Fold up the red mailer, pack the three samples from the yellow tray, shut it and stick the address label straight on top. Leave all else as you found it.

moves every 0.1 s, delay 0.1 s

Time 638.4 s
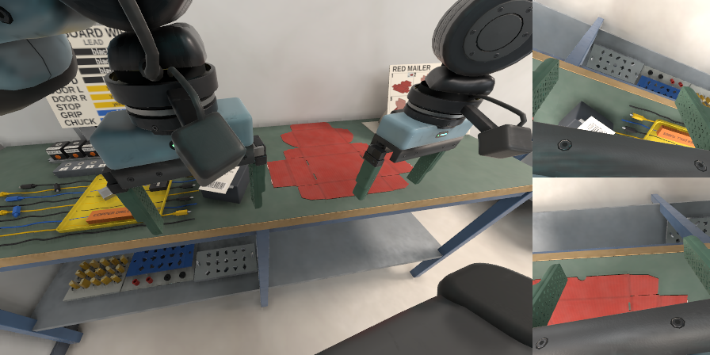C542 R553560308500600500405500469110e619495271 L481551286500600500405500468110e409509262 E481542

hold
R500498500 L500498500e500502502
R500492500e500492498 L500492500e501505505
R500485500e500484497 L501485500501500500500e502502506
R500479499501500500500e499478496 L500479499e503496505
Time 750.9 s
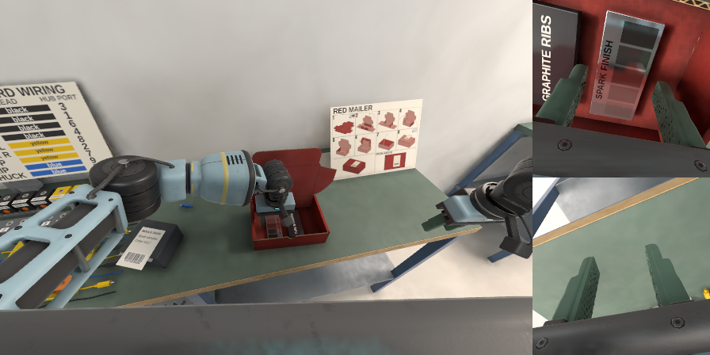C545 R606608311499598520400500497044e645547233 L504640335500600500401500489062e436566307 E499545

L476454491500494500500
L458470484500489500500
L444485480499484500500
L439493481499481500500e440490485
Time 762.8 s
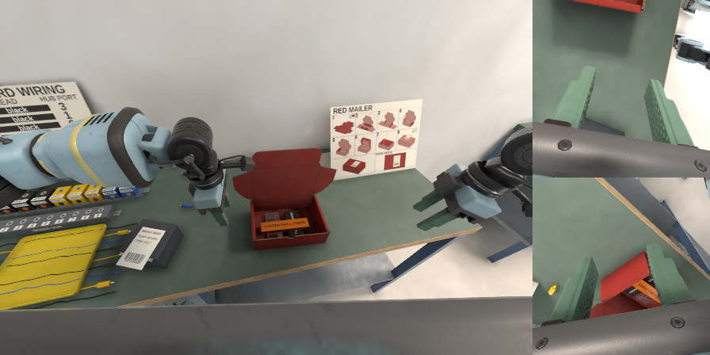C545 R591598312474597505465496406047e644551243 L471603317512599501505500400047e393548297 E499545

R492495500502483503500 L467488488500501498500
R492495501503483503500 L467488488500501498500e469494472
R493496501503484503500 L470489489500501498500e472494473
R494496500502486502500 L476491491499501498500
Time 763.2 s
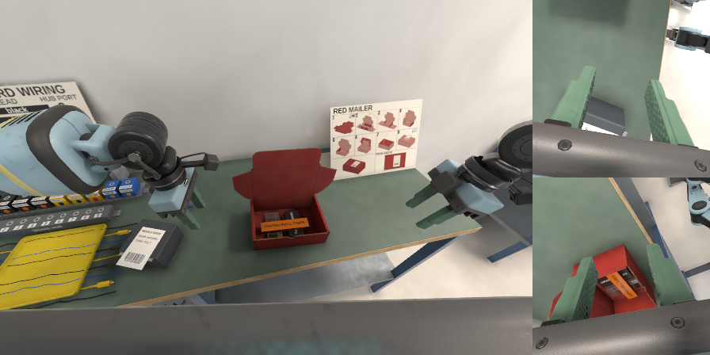C545 R587596313469595502491499400047e644552245 L456597312516599501503501400047e378546285 E499545

R496498500501490501500 L484494494
L493496498
R500500500 L499500499500500500500
hold
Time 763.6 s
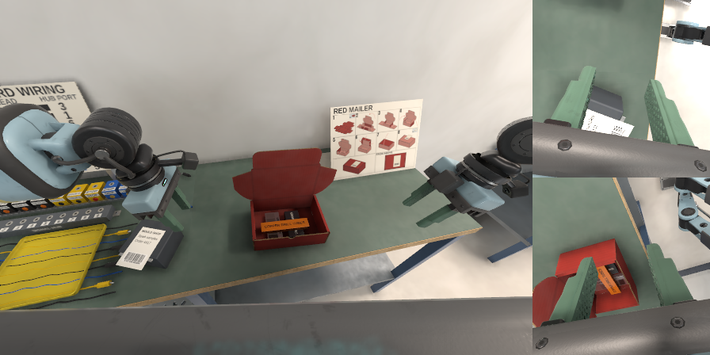C545 R586595312467595499503500400047e643553247 L451595309517598500502500400047e371545278 E499545

hold
B499498501
B498493503
B497486506
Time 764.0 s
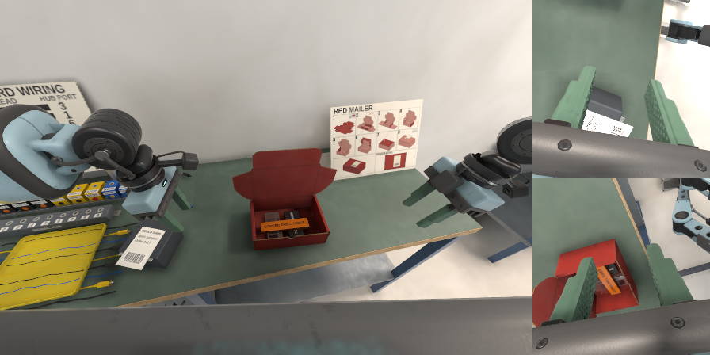C545 R586595312468595499502500400047e643553247 L451595309518598500502500400047e371545278 E499545

B495478509
B493472511
B492469513
B492468514
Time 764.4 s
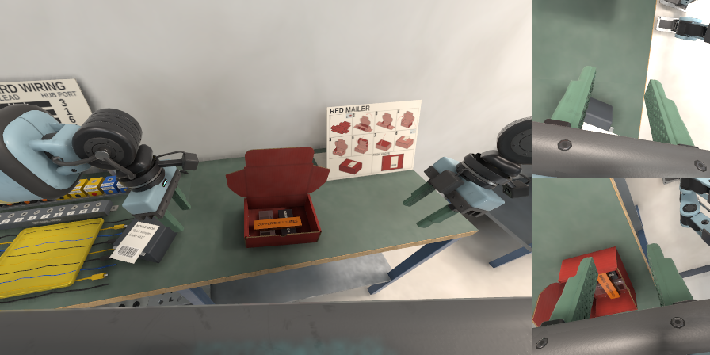C545 R586595312468595499502500400047e643553247 L451595309518598500502500400047e372545278 E499545

R499500500 B492468513
B493471512
B494475511
B495481508
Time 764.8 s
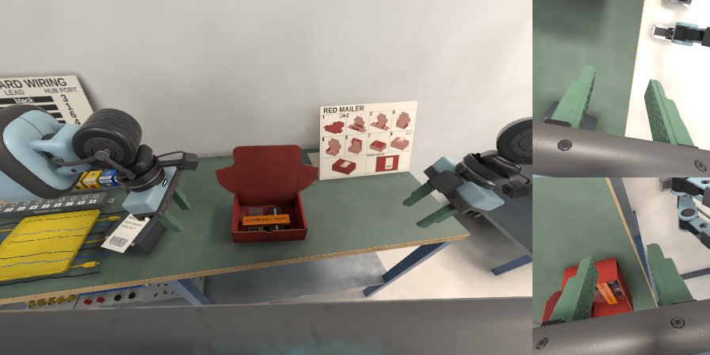C545 R585595312467595499502500400047e641553247 L451595309517599501502500400047e370545279 E499545

B497488505
hold
hold
hold
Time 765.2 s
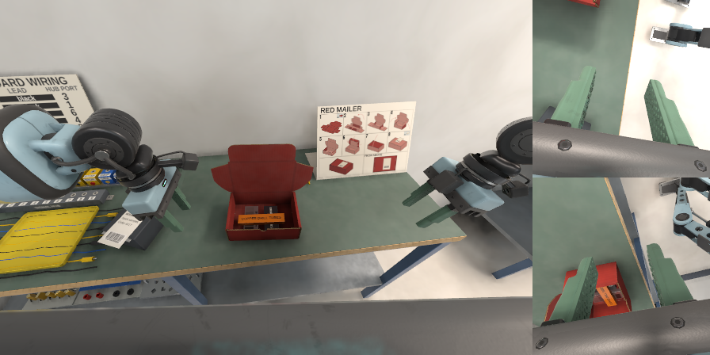C545 R585595312467595499502500400047e643553247 L451595309517599501502500400047e371545278 E499545

hold
hold
hold
hold
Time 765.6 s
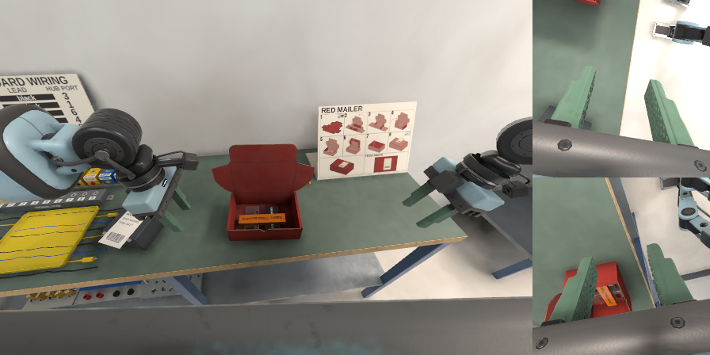C545 R586595312467595499502500400047e643553247 L451595309517598501502500400047e371545278 E499545

hold
R483498510 L502498512
R467497520 L505496525
R458497526499500500500 L506496534499500500500
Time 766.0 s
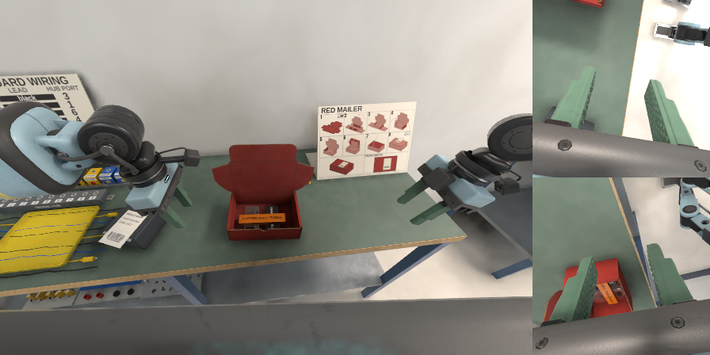C545 R581595315467595499502500400047e642555251 L451594313517598501502500400047e372545280 E499545

R455496527 L506496537
R454495527 L506495537
R455495527 L507495536500500500500
R455496527e467505543 L508497536
